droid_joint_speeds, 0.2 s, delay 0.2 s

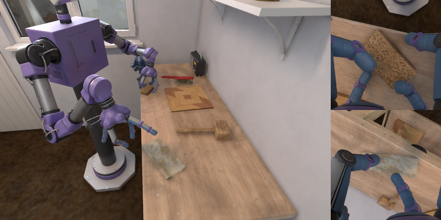R joints 18 21 125 85 -155 -19, 562 -338 158, 43 -7 -90, -7 99 -11, 38, tips 0 -29 179, 144 0 159, 0 29 179, -146 0 157. L joints -14 54 133 108 -115 69, 343 278 27, -5 -31 -95, -99 10 2, 99, tips 0 60 179, 34 0 132, 0 -59 179, -35 0 132. Camera 906 -767 754, -28 73 -63, 93 37 1

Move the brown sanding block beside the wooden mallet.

[0.00, 0.00, 0.00, 0.00, 0.00, 0.00, 0.80, 0.000, 0.000, 0.000, 0.000, 0.000, 0.000, 0.000, 0.000, 0.000, 0.000, 0.000, 0.000, 0.00, 0.00, 0.00, 0.00, 0.00, 0.00, 0.56, 0.000, -0.044, 0.018, 0.000, 0.000, 0.000, 0.000, 0.032, 0.010, 0.000, 0.000, 0.000]
